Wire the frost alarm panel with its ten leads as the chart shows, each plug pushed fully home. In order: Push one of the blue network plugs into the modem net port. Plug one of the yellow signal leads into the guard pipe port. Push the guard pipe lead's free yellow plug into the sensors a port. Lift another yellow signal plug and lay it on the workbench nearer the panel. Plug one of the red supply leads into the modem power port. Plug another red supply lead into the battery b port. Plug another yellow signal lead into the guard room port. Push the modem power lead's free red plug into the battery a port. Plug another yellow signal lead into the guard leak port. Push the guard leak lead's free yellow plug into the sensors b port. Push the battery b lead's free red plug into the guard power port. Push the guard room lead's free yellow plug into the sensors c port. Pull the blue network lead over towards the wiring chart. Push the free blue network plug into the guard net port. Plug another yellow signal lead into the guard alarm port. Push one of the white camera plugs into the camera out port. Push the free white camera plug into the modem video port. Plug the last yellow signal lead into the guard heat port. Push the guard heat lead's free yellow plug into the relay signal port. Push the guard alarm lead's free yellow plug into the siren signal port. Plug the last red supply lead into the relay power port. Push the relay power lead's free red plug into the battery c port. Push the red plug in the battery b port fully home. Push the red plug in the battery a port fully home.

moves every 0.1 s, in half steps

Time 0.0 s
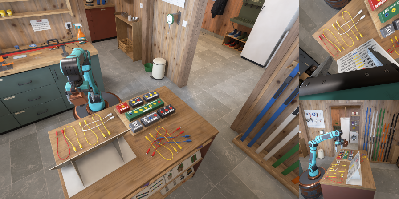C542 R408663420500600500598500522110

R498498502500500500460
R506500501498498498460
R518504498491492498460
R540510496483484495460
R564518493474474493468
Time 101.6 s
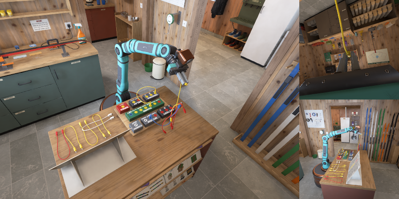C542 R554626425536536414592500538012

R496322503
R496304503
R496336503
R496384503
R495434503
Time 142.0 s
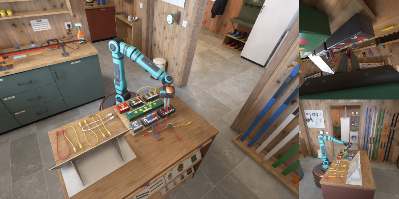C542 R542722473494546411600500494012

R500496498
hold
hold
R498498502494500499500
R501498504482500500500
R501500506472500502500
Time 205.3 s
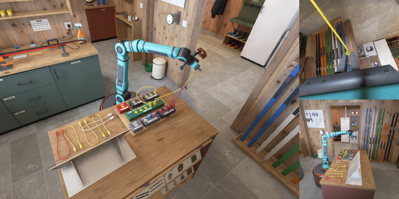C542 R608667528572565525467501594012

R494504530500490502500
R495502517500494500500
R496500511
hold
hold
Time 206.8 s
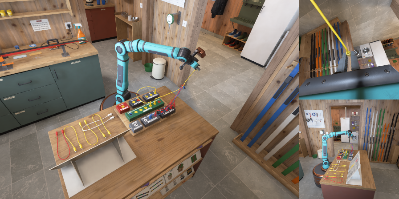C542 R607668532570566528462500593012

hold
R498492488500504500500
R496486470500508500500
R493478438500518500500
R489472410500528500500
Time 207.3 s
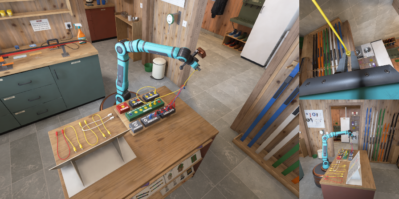C542 R607667529570566527465500594012

R487464382500538498500
R485458362500544498500
R483456350500546498500
R480456345498548500500
R476460346498548500500
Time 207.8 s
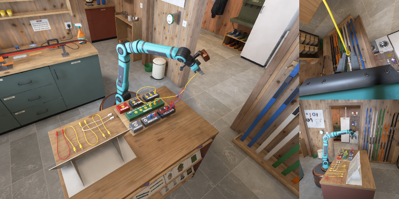C542 R605660503575565508491499600012

R472464347498550500500
R464474348498548498500
R454486348498548498500
R444498350498546498500
R436504352498546500500
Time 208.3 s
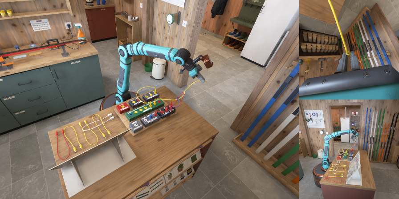C542 R598656469573565480527499596012

R432510353498546500500
R430512353498546500500
R431516357500546500500
R432518361498544500500
R442528371498540500500
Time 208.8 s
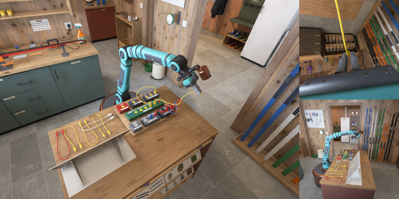C542 R585659439563566459555499584012

R455536385498534500500
R474552405498526500500
R494566424498518500500
R508580441500512500500
R519588453500508500500
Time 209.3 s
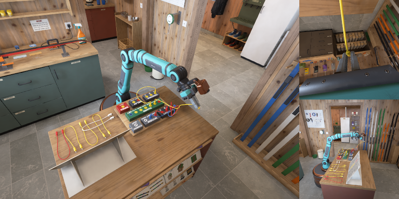C542 R580670420555566448569500573012

R527594462
R531594471
R534594485500498500500
R535594501500496500500
R539590520500490500500
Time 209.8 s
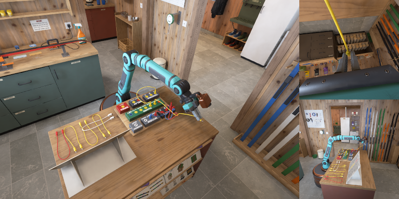C542 R587690414554566448570500572012

R543590540500486500500
R546590554500482500500
R548590563500480500500
R547588568500480500500
R547588570500478500500
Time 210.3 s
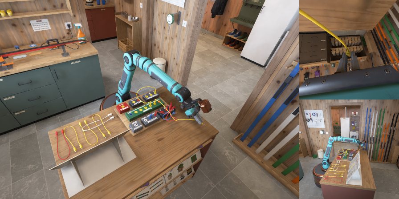C542 R596707422559566453562500578012

R545586570500478498500
R543584567500480498500
R538578564502480500500
R531572561502482500500
R524566556502484500500
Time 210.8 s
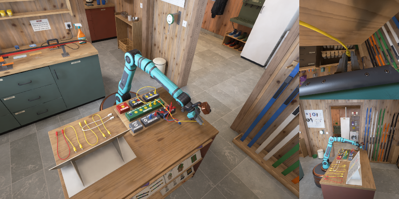C542 R605725436565566462550500587012

R519558551500484500500
R514552546500486500500
R510548539500488500500
R506538529
R502532520500496500500
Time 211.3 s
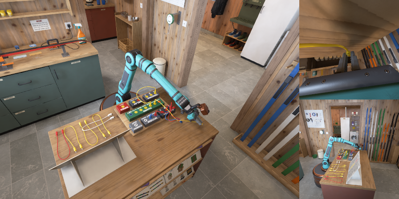C542 R609737445569566469541500591012

R501520512
R500512508500498500518
hold
hold
R498498502
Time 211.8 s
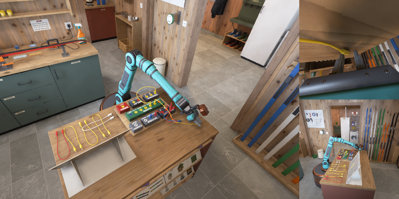C542 R609741447569566470540500592030

hold
hold
hold
hold
hold
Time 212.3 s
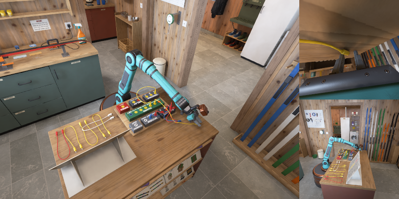C542 R610741447569566470540500592030

R498490500
R496482499500502500500
R491468494500506502500
R481454488503514505500
R466440476507526513500
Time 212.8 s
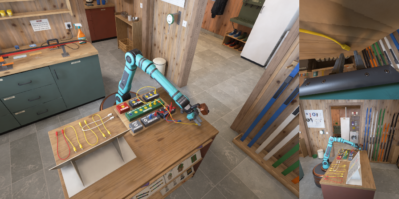C542 R608737446567567468544500590030

R453430463512538518500
R436424450517552523500
R422422439520564526500
R410416431524576528500
R396410424530586528500
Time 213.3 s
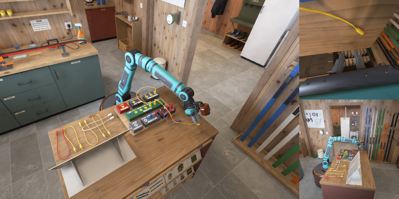C542 R595722435539581457575498566030

R389406421538594527500
R383404420544596523500
R382406425546598517500
R382412433545596511500
R375422442542596505500
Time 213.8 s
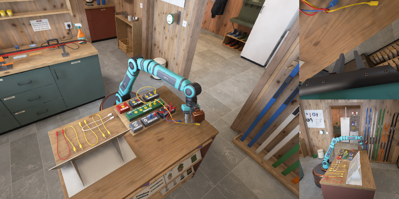C542 R572704419503596472600498504030

R368438456535594501500
R355456469528592496500
R343474482518588496500
R331490495512586498500
R325504502506586499500
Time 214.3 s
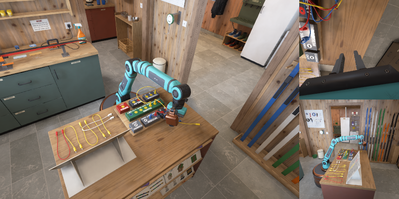C542 R545697414494599488586499449030

R320512507504586499500
R318516510502584500500
R317518512500584500500
R317518512500584502500
R317518512500584502500
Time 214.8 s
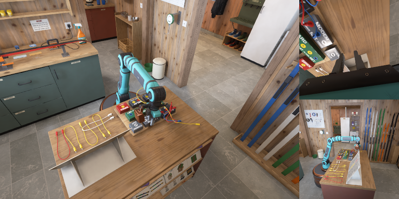C542 R505701415489599495536500407030

R319518512502584500500
R319518512502584500500
R319518512500584500500
R318518510500584500500
R322518507500582500500
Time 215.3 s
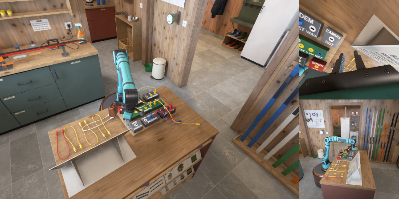C542 R469705417489599502477500403030

R323522503499578496500
R327526494496572493500
R331530483491562486500
R336532467486550481500
R341538454480540474500
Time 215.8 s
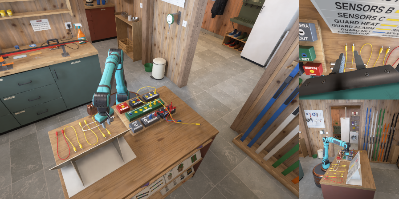C542 R434711413500600501436500423030

R344542441473532471500
R347544432469526470500
R348544428465522469500
R352546427463520471500
R361548431464518473500
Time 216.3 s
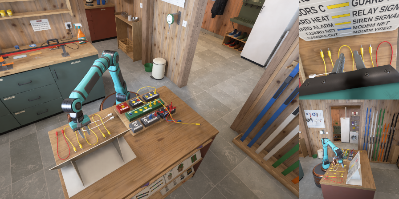C542 R403720399520596478424501435030

R379546440466516476500
R400544452472514481500
R427538464479510486500
R454530477486508493500
R477522488
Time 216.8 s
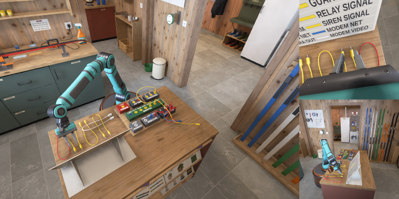C542 R386729390528588462419501442030

R489512496496502499500
hold
hold
hold
R502498502
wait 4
R505496503
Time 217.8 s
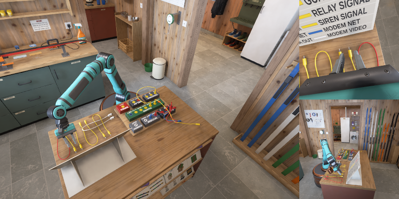C542 R385731389528587461418500442030

hold
hold
R502496502
R502496502
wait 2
R502508502
R502522502
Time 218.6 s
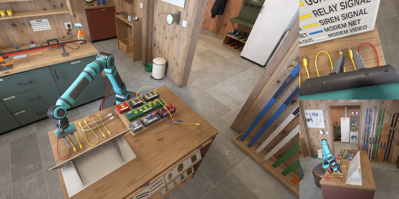C542 R385731389528587461418500442030

R504542501
R504554501500502500500
R505554503
R502544502
R501528504
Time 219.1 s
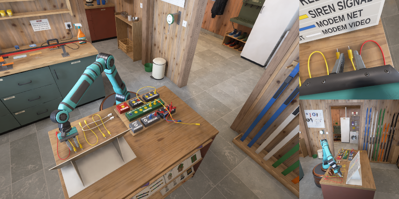C542 R386741389528587460418500443030

R500514502
hold
hold
R500498502500500500470
hold
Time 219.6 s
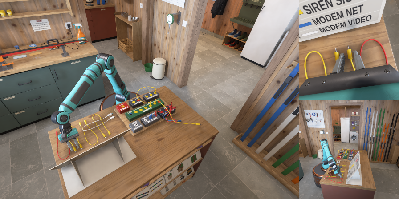C542 R386743389528587460418500443028

hold
hold
R502494502
R502486502
R502474502
R501454504
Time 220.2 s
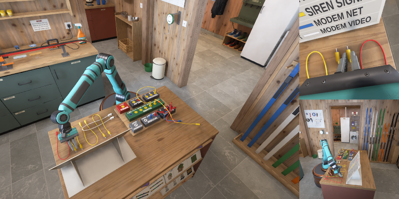C542 R386741389528587460418501443012

R501440504
R500442502
R502452502
R502470502
hold
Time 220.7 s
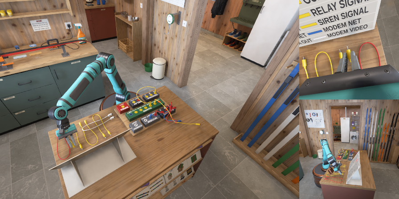C542 R386732389528587460418500443012

hold
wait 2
R500490502
R500480502500498502500
R501462504503494504500
R504444507505486505500
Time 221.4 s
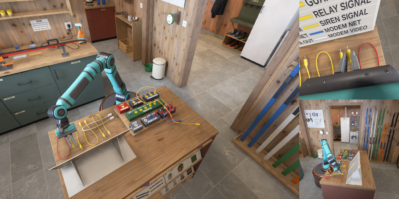C542 R386729389528588461419500442012

R504420511510472510500
R506402517517456515500
R505386522521438524500
R503376526525426532500
R504368528524418538500
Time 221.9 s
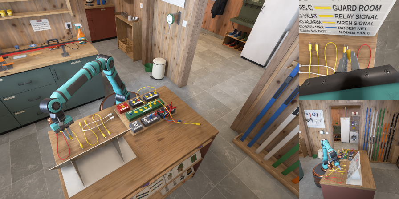C542 R386710392526594480441499419012

R502364528521414543500
R499362525517412543500
R499362523512412547500
R498362521506412548500
R500360518500412549500
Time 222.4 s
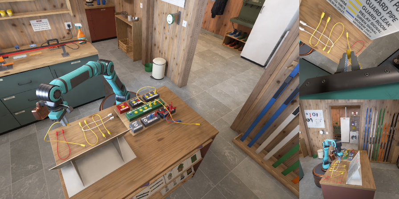C542 R386683397500600499498499400012

R499360515494412548500
R498358511487412546500
R500358508481412545500
R502356508474412542500
R506356507469412539500
